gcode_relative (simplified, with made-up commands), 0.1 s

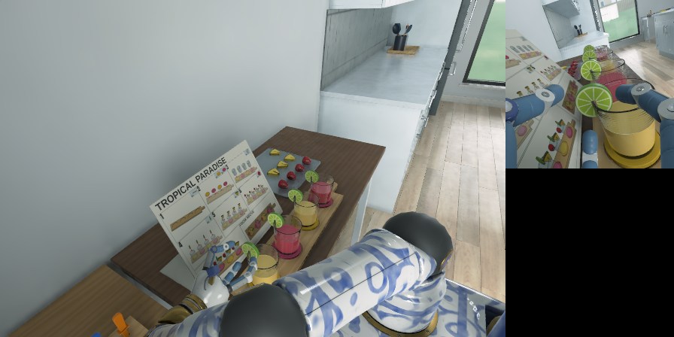R 407 71 128, -1 -100 -1, -69 2 -72, 61, tips 0 -38 147, 33 19 147, -33 19 147. Base. Camera 91 455 691, 48 -71 -52, -84 -54 -4

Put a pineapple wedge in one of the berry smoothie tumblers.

G91 G1 X-0.2 Y3.5 Z13.5 A0.0 B0.0 C0.0 S60.9
